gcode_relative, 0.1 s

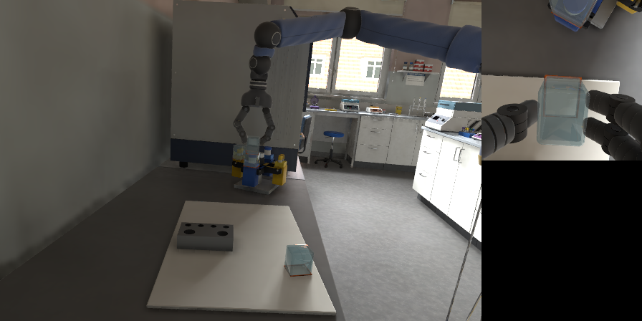R 815 -434 253, 1 0 -100, -100 4 -1, 41, tips 0 -32 176, 15 32 177, -15 31 178. Base. Camera 934 781 463, -6 -97 -24, -100 5 7

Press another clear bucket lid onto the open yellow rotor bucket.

G91 G1 X-17.2 Y-20.2 Z-0.4 A0.1 B0.0 C-3.0 S25.5
